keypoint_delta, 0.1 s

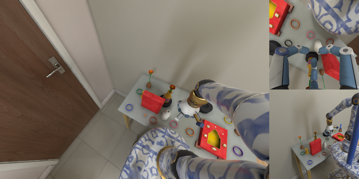R 268 555 193, 1 100 -4, -93 2 36, 30, tips 0 -24 132, 20 11 132, -20 11 132. Base. Camera 767, 0 83 55, 100 0 0

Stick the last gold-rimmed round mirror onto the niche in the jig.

R448501511506501506494500498t500500500i500500500m500500500 B500500500
